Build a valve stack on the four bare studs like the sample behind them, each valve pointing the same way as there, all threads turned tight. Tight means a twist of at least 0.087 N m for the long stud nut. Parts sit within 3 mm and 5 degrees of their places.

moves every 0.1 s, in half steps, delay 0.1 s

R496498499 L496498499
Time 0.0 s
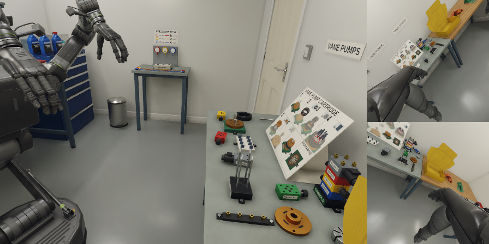C524 R414550381500600500589501454096t515488623i521606624m504606625r487607622l472604602e336533347 L429536481500600500411500545096t515512623i521394624m504394625r487393622l472396602e373517557

hold
R497498503502500499500
R498500510509500498500e496496499
R498500516513502497500e492494498
R496500524519502496500e490492498
R496500532526502496500e487494495
R497500540534504494500e485492494
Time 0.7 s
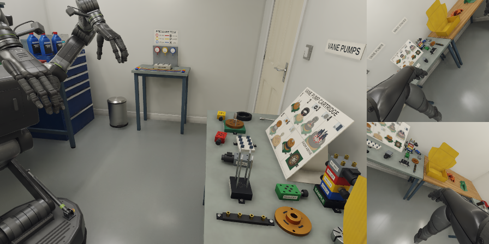C524 R414550385501599510588503454096t515488623i521606624m504606625r487607622l472604602e334532346 L429536481500600500411500545096t515512623i521394624m504394625r487393622l472396602e373517557

R495498546540508495500e481490493
R491496553546510497500e479490493
R488490559554512498500e475488492
R485486562562514500500e472490489
R485478564569520504500e469486491
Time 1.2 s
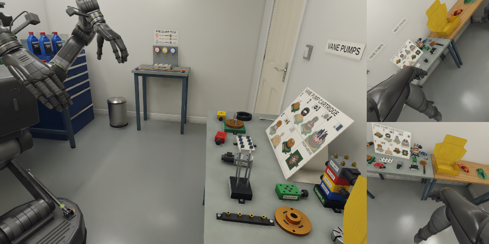C524 R413549399506589545585519451096t515488623i521606624m504606625r487607622l472604602e328529344 L429536481500600500411500545096t515512623i521394624m504394625r487393622l472396602e373517557

R483470564574524507500e465486490
R483460562582528511500e463484491
R485448554591532515500e460488488 L498498500
R487436544598538521500e460490488
R491428531602542528500e458490488
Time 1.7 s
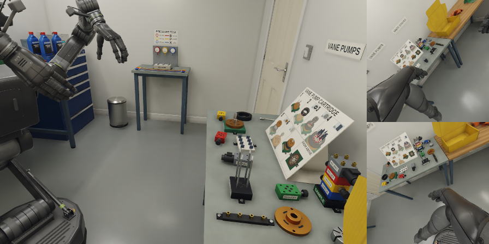C524 R411539416517543589571557459096t515488623i521606624m504606625r487607622l472604602e320526342 L429536481500600500411500545096t515512623i521394624m504394625r487393622l472396602e374517557

R497420514609544534500e455490489
R504416491614548537500e453492489
R512416466620550541500e451494488
R515416444625552546500e451496488
R517420422631550547500e451496490
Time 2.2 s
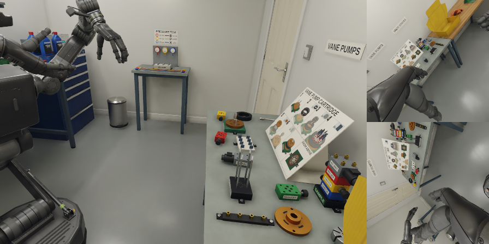C524 R414517415552468579540591511096t515488623i521606624m504606625r487607622l472604602e308524340 L429536481500600500411500545096t515512623i521394624m504394625r487393622l472396602e373517557

R512428404635548546500e451500490
R508438389639546545500
R502452381642542544500
R490468376645540540500
R479488374644540536500
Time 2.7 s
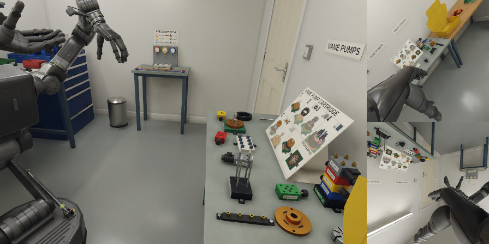C524 R418502387587451495530544585096t515488623i521606624m504606625r487607622l472604602e297525337 L429536481500600500411500545096t515512623i521394624m504394625r487393622l472396602e374517557

R464510368641540531500
R449532369633542528500
R437552376622544525500e451546474
R425570390611544524500e451552474
R417586406601544524500e452554476
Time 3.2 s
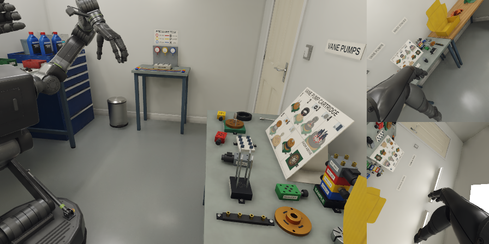C524 R407510354579513441559459569096t515488623i521606624m504606625r487607622l472604602e285533332 L429536481500600500411500545096t515512623i521394624m504394625r487393622l472396602e374517557

R413594426592542526500e451550482
R408600445586538529500e454552485
R404602463579536531500e459548490
R402600479571534531500e457548492
R403594491562532531500e460544495
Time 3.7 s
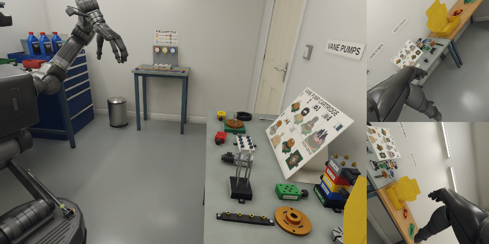C524 R384536340551571451584445507096t515488623i521606624m504606625r487607622l472604602e273546329 L429536481500600500411500545096t515512623i521394624m504394625r487393622l472396602e374517557

R403588502556528532500e464542498
R407578509550526532500e469536499
R412570514544524531500e473534500
R420560518538520530500
R426552517531516526500
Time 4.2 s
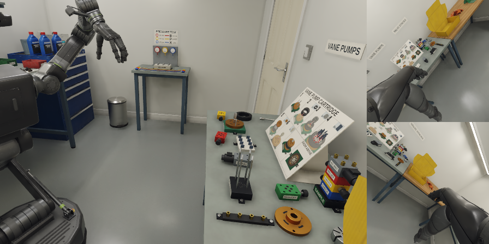C524 R361557342522596480591473469096t515488623i521606624m504606625r487607622l472604602e265556328 L429536481500600500411500545096t515512623i521394624m504394625r487393622l472396602e374517557

R434542517525514524500
R445534516520512521500
R456526514516510518500
R465518510513508513500
R475512509508504508500
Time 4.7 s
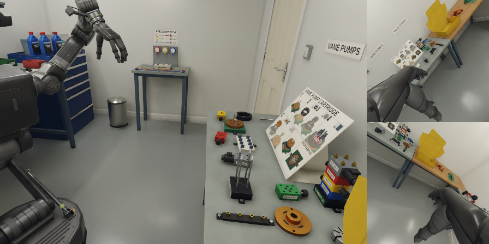C524 R346567346503600497590496456096t515488623i521606624m504606625r487607622l472604602e262560329 L428536481500600500411500545096t515512623i521394624m504394625r487393622l472396602e374517557

R486506505505502505500
hold
hold
hold
hold
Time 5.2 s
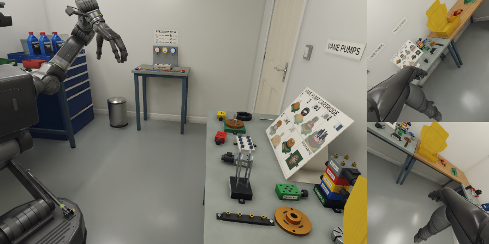C524 R343568347500600500589500454096t515488623i521606624m504606625r487607622l472604602e261561329 L429536481500600500411500545096t515512623i521394624m504394625r487393622l472396602e374517557

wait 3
B501500500
B504501502
B510504504
R504498501 B518506506
B525509508
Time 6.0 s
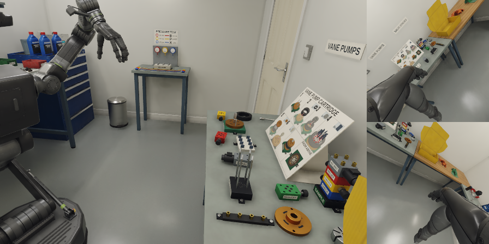C524 R347568347500600500589500455096t515488623i521606624m504606625r487607622l472604602e266561328 L431535482500600500410500545096t515512623i521394624m504394625r487393622l472396602e377517557

B532511511
B537513514
B543515516
B548517517
B554519519
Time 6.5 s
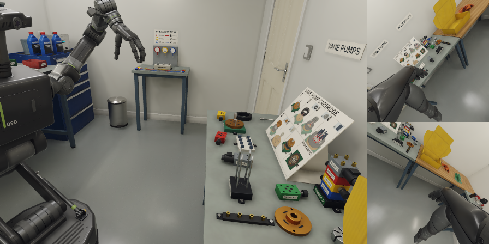C524 R375568347500600500592500460096t515488623i521606624m504606625r487607622l472604602e294561324 L451535485500600500408500540096t515512623i521394624m504394625r487393622l472396602e393517558

B558521521
B562523522
B565523523
B567524524
B569525525
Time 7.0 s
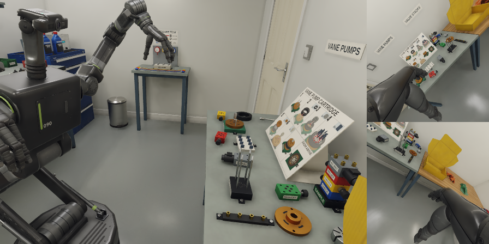C524 R414568349500600500594500467096t515488623i521606624m504606625r487607622l472604602e330561320 L481536493500600500406500533096t515512623i521394624m504394625r487393622l472396602e413517560

B570526525
B571526525
B572526526
B570525525
B569525525
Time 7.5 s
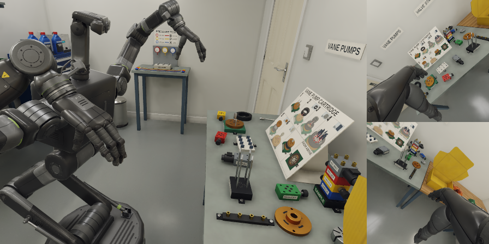C524 R468568357500600500597500476096t515488623i521606624m504606625r487607622l472604602e392561320 L520536506500600500403500524096t515512623i521394624m504394625r487393622l472396602e448517568

B567524524
B564523523
B561522522
B557520520
B553519519
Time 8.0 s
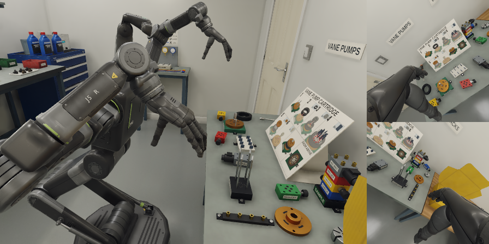C524 R507568366500600500599500484096t515488623i521606624m504606625r487607622l472604602e430561323 L547536519500600500401500516096t515512623i521394624m504394625r487393622l472396602e469517574

B547517517
B541515515
B536512513
B530510511
B523508508
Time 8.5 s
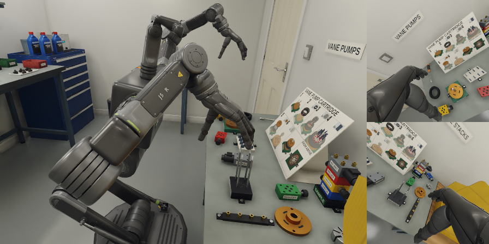C524 R535568375500600500599500489096t515488623i521606624m504606625r487607622l472604602e463561328 L567536530500600500401500511096t515512623i521394624m504394625r487393622l472396602e487517581

B517506506
B509503503
hold
hold
hold
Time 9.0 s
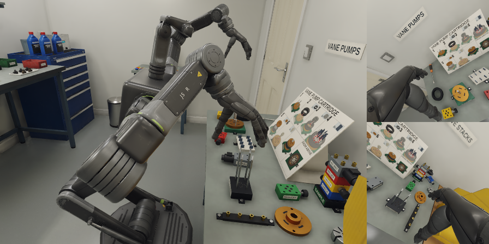C524 R542568377500600500600500491096t515488623i521606624m504606625r487607622l472604602e473561330 L572536533500600500400500509096t515512623i521394624m504394625r487393622l472396602e493517583

hold
hold
hold
hold
hold
